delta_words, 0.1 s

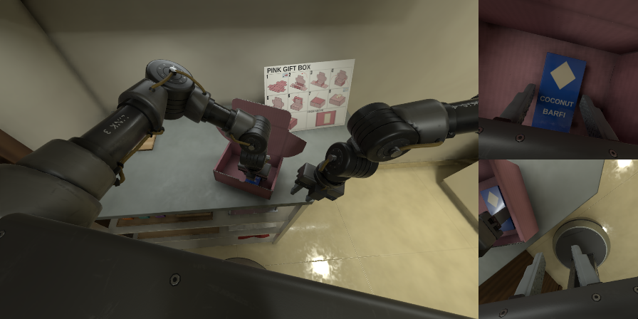R 192 508 234, -20 98 8, 90 21 -37, 40. L 63 626 371, 9 97 24, 93 0 -38, 67. Base. Head 11 54. Camera 652, 0 81 58, 100 0 0

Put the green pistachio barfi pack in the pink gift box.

L left 1 up 16 B500500500 E499500
